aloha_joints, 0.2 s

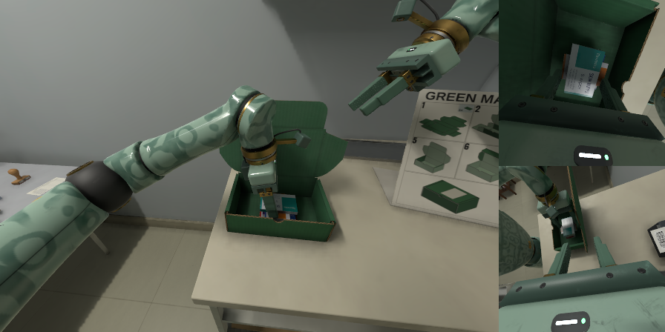R joints 136 32 -91 51 -82 122 -98, 644 -185 1078, -7 67 -74, 100 0 -9, 44. L joints 105 14 -66 92 -134 121 -55, 552 -16 879, 1 -26 -97, -100 1 -1, 71. Torso joints 120. Base. Head 6 34. Camera 265 9 1167, 82 9 -56, 11 -99 0
[1.829, 0.239, -1.153, 1.604, -2.339, 2.114, -0.965, 0.65, 2.382, 0.567, -1.588, 0.882, -1.433, 2.127, -1.718, 0.40, 0.120, 0.000, 0.000, 0.000, 0.106, 0.592]

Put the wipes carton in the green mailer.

[1.829, 0.239, -1.153, 1.604, -2.339, 2.114, -0.965, 0.64, 2.382, 0.567, -1.588, 0.882, -1.433, 2.127, -1.718, 0.40, 0.120, 0.000, 0.000, 0.000, 0.107, 0.593]
